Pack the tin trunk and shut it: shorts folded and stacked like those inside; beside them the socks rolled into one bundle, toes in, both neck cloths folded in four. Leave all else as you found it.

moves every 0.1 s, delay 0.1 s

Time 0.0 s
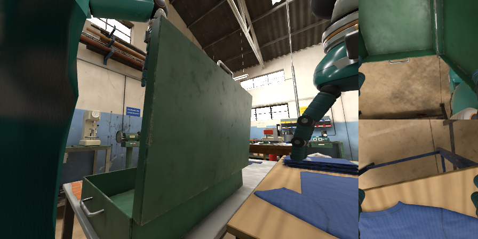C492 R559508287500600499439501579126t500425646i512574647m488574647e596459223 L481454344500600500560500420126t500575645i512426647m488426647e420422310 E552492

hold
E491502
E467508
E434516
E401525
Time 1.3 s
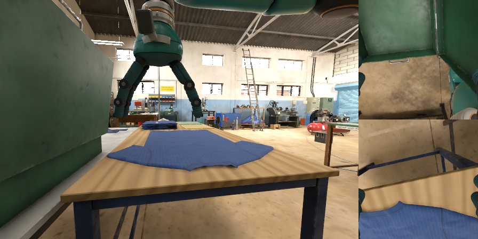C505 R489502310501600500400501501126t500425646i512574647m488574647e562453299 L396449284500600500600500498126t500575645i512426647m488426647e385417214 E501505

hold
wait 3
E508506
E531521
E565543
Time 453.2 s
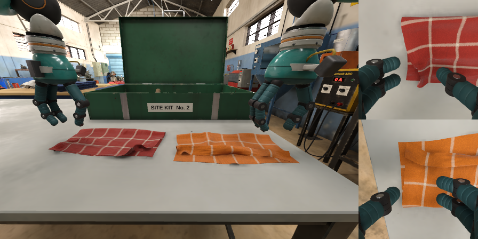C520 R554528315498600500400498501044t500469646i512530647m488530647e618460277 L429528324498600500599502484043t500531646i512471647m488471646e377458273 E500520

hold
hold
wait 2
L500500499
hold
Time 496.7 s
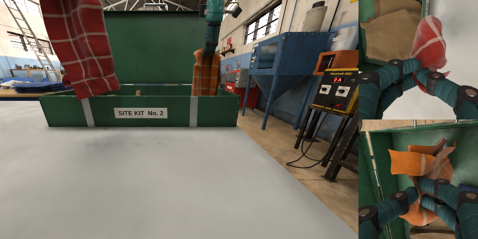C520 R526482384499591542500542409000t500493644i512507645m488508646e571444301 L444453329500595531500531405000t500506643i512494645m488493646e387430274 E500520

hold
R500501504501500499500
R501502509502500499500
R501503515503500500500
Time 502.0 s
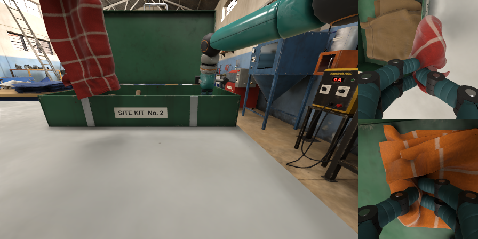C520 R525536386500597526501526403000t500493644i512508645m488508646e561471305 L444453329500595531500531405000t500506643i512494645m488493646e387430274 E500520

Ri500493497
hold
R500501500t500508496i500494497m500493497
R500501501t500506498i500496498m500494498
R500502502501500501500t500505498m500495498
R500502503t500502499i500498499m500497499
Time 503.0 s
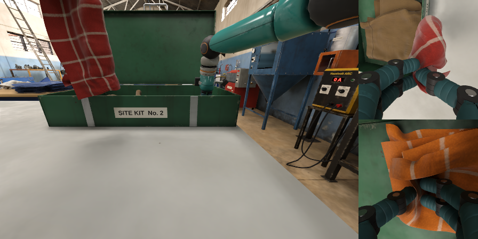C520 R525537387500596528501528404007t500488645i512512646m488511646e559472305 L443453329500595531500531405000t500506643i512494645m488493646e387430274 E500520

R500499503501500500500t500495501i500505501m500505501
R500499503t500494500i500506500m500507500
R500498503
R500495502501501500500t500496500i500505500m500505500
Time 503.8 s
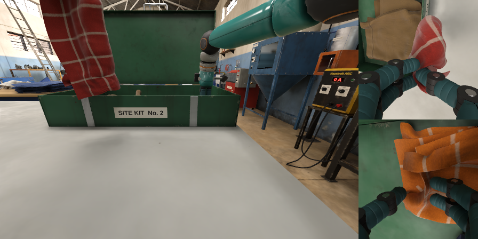C520 R525532389500595530500530405028t500477645i512522647m488522646e558471305 L444453329500595531500531405000t500506643i512494645m488493646e387430274 E500520

R498482498502500500500
R499482495
R501483493501500500500
R500483493501500500500
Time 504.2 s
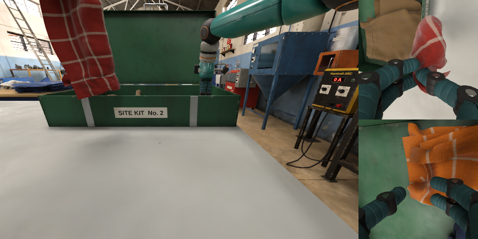C520 R524525388500595532500532405029t500477645i512522647m488522646e562467305 L444453329500595531500531405000t500506643i512494645m488493646e387430274 E500520

R500483493501500500500
R500483493
R500484493501500500500e509487499
R500486495
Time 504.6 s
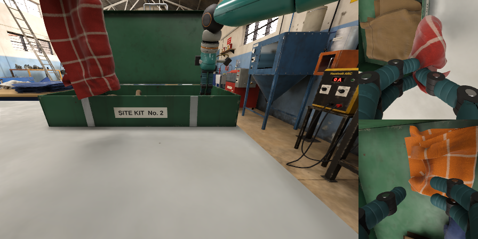C520 R524517385500594533500533406029t500477645i512522647m488523646e567463304 L444453329500595531500531405000t500506643i512494645m488493646e387430274 E500520

R500490496
R500496498
hold
hold
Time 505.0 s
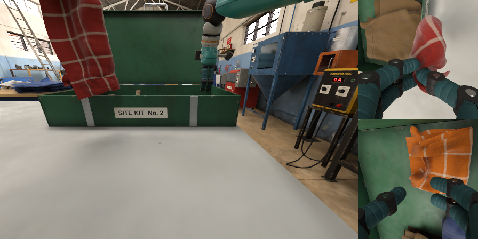C520 R524514383500594534500534406029t500477645i512522647m488523646e570459304 L443453329500595531500531405000t500506643i512494645m488493646e387430274 E500520

hold
R501493493499502501500
R502486486498504501500 L500499500
R504477479497507502500
R506474472495509503500 L500498500
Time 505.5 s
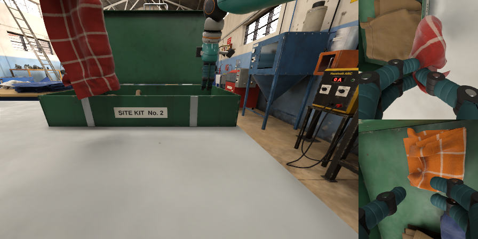C520 R525511381500594533497533406029t500477645i512522647m488523646e572457303 L443453329500595531500531405000t500506643i512494645m488493646e387430274 E500520

R510475470495510503500
R514480469495510503500 L500499500
R520488469496511503500 L500499500
R524495469497513503500e533492486 L500498500
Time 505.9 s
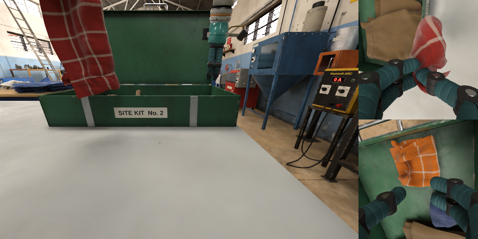C520 R529501368500596527482526405029t500477645i512522647m488523646e582452300 L443453329500595531500531405000t500506643i512494645m488493646e388430274 E500520

R528500470497513503500
R529501470497513503500 L500499500
R530503470497513502500 L500499500
R531503469497513502500 L500498500
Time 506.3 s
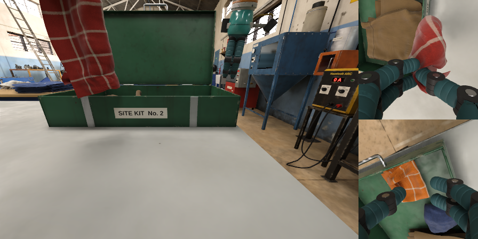C520 R540500355500597523463522410029t500477645i512522647m488523646e597450293 L443452329500595531500531405000t500506643i512494645m488493646e388430274 E500520

R531502469497512503500 L500498499
R531502469497513503500
R530503470497513502500 L500498500
R530503470497513502500e527495470
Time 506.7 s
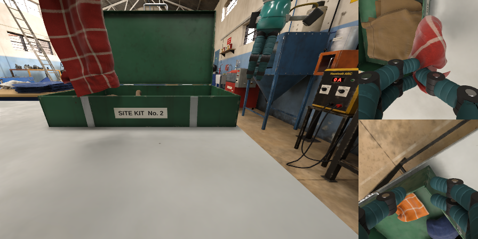C520 R554501341501598520445517418029t500477645i512522647m488523646e611450282 L443452329500595531500531405000t500506643i512494645m488493646e388430274 E500520

R531503469497513503500e526493467 L500499500
R530503469497513503500 L500498500
R530504470497513502500
R530507470497512502500 L500499500
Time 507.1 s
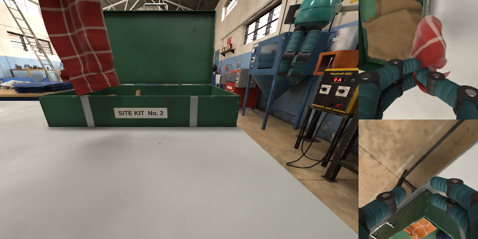C520 R567502328500599516430512430029t500477645i512522647m488523646e623448268 L443451329500595531500531405000t500506643i512494645m488493646e388429274 E500520

R530510471497512502500
R530512471496513501500 L500498500
R530513471496513501500 L500498500
R529514472496512501500 L500498500
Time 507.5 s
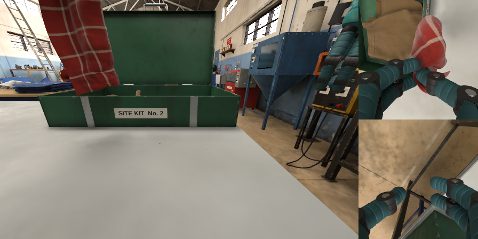C520 R580506315500599512417507444029t500477645i512522647m488523646e630446253 L443450329500595531500531405000t500506643i512494645m488493646e388429274 E500520

R530515472496512501500
R529515472497512501500 L500499500
R529515471497513500500 L500498500
R529514471496513500500
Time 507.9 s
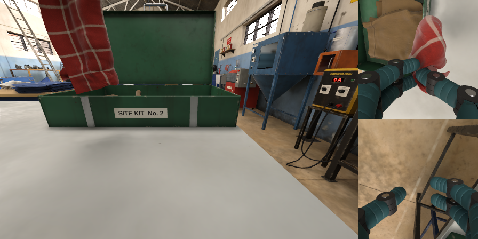C520 R593513302500600507408503460029t500477645i512522647m488523646e634444237 L443450329500595531500531405000t500506643i512494645m488493646e388429274 E500520

R529514472496512501500e501497467 L500499500
R528516471497512501500e499496467 L500499500
R524516470498511500500 L500498500
R521517467498509500500 L500498500e500495497
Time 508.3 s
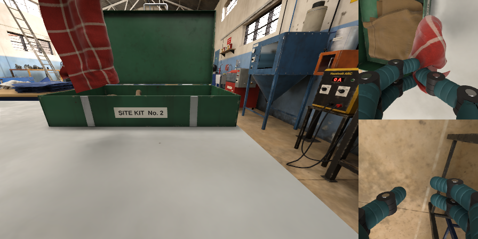C520 R605519289500600502402500478029t500477645i512522647m488523646e635442222 L443449329500595531501531405000t500506643i512494645m488493646e389429274 E500520

R518518466499508500500 L500499500e500493495
R517519465500507500500 L500498500e499495495
R515520464500507500500
R514519465500507500500 L500498500
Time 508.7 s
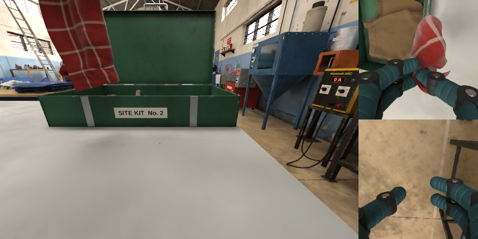C520 R613527275500600500400500491029t500477645i512522647m488523646e632438209 L443448329500595531500531405000t500506643i512494645m488493646e389427273 E500520

R512515471500506500500
R509511479500504500500
R504506490
R501502497
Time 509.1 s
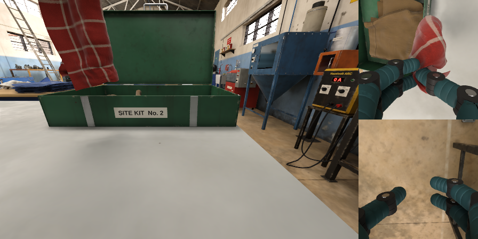C520 R618533262500600501400500499029t500477645i512522647m488523646e628434200 L443448329499595531500531405000t500506643i512494645m488493646e389426273 E500520

hold
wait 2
B498497500
B494492500
B489486500
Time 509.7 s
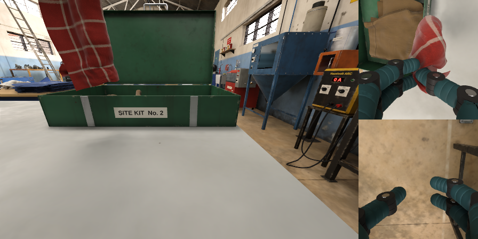C520 R619534261500600500400500499029t500477645i512522647m488523646e628434199 L443448329500595531500531405000t500506643i512494645m488493646e389426273 E500520

B484480499
B480475499
B478471500
B476468500
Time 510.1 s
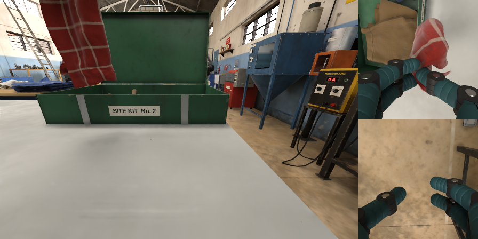C520 R619534261500600500400500499029t500477645i512522647m488523646e628434199 L443448329500595531500531405000t500506643i512494645m488493646e389426273 E500520

B474466499
B472464499
B472464499
B473465499
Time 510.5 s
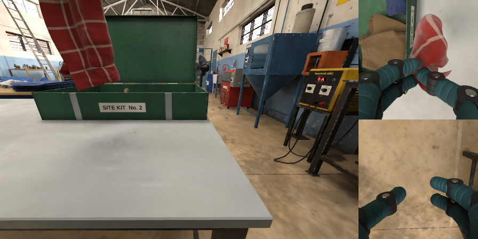C520 R619534261500600500400500499029t500477645i512522647m488523646e628434199 L443448329500595531500531405000t500506643i512494645m488493646e389426273 E500520

B475467500
B477470500
B480474499
B483478499
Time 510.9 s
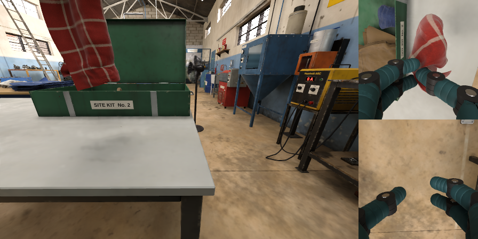C520 R618534261500600500400500499029t500477645i512522647m488523646e627434199 L444448329499595531500531405000t500506643i512494645m488493646e389426273 E500520

B487483500
B491489500
B496495500
B499498501
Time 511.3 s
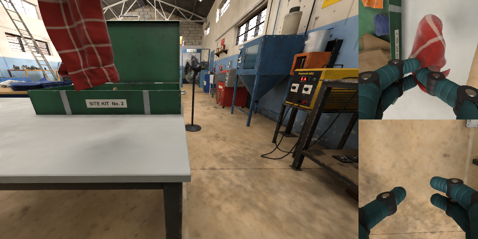C520 R618534261500600500400500499029t500477645i512522647m488523646e627434200 L444448329499595531500531405000t500506643i512494645m488493646e389426273 E500520

B500498504
B500495507
B500492511
B500490515
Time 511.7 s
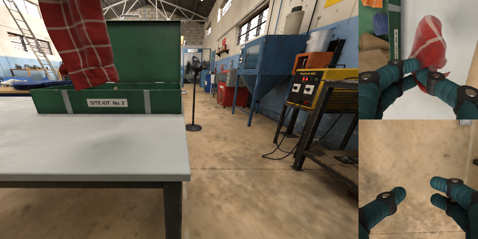C520 R619534261500600500400500500029t500477645i512522647m488523646e628434199 L443448329500595531500531405000t500506643i512494645m488493646e389426273 E500520

B500488518
R500500500 B500486521
B500483524
B500481528
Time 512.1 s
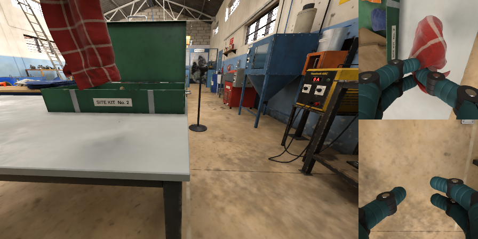C520 R619534261500600500400500499029t500477645i512522647m488523646e628434199 L443448329500595531500531405000t500506643i512494645m488493646e389426273 E500520

B501479531
B501478534
B501476537
B501474539
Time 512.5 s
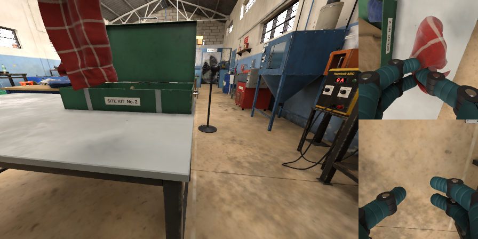C520 R619534261500600500400500499029t500477645i512522647m488523646e628434199 L443448329500595531500531405000t500506644i512494645m488493646e389426273 E500520

B501471542
B501470545
B501469547
B501467550
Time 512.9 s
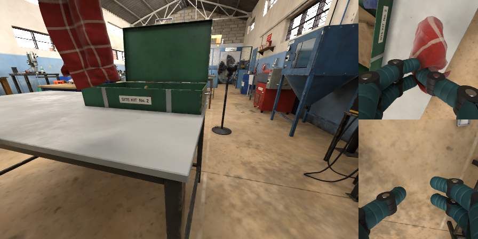C520 R619534261500600500400500499029t500477645i512522647m488523646e627434199 L443448329499595531500531405000t500506644i512494645m488493646e389426273 E500520

B501466551
B501465553
B502463555
B502462556
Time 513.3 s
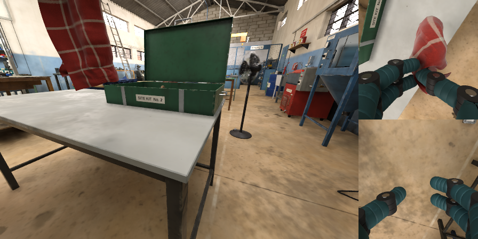C520 R619534261500600500400500499029t500477645i512522647m488523646e628434199 L443448329500595531500531405000t500506644i512494645m488493646e389426273 E500520

B502462558
B502461559
B502460560
B502460560
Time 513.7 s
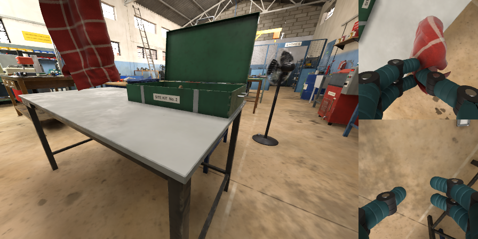C520 R619534261500600500400500499029t500477645i512522647m488523646e628434199 L443448329500595531500531405000t500506644i512494645m488493646e389426273 E500520

B502460560
B502460561
B502460561
B502460561
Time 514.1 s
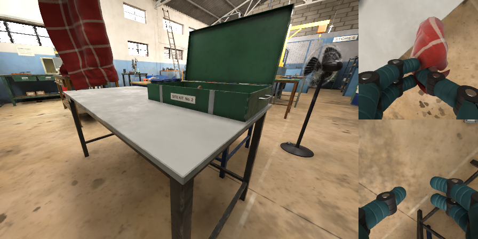C520 R619534261500600500400500499029t500477645i512522647m488523646e628434199 L443448329500595531500531405000t500506644i512494645m488493646e389426273 E500520

B502459561
B502460560
B502461559
B502461558
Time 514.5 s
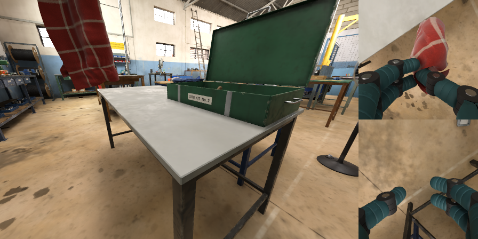C520 R619534261500600500400500499029t500477645i512522647m488523646e627434199 L444448329500595531500531405000t500506644i512494645m488493646e389426273 E500520

B502462557
B501463556
B501464554
B501466552
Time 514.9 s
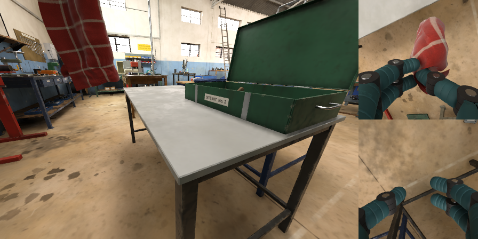C520 R619534261500600500400500499029t500477645i512522647m488523646e627434199 L443448329500595531500531405000t500506644i512494645m488493646e389426273 E500520

B502467550
B502468549
B501469546
B501471544
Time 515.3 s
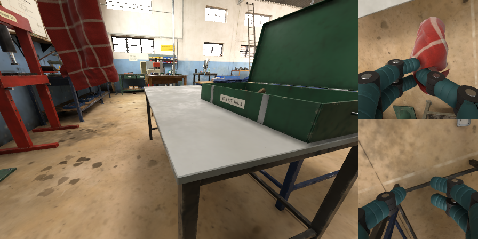C520 R619534261500600500400500499029t500477645i512522647m488523646e628434199 L443448329500595531500531405000t500506644i512494645m488493646e389426273 E500520

B501473541
B500474538
B500476535
B501478532
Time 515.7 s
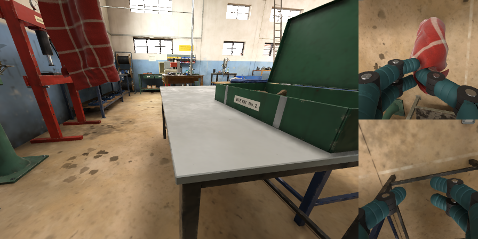C520 R619534261500600500400500499029t500477645i512522647m488523646e628434199 L443448329500595531500531405000t500506644i512494645m488493646e389426273 E500520

B501481529
B500483526
B500485523
B500487520
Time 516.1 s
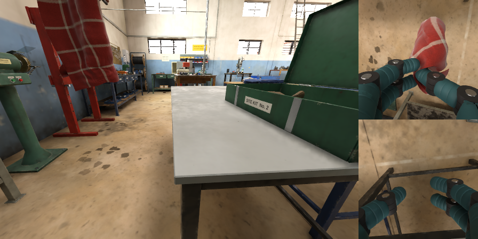C520 R619534261500600500400500499029t500477645i512522647m488523646e627434199 L444448329499595531500531405000t500506644i512494645m488493646e389426273 E500520

B500489516
B500491513
B500494509
B500497506
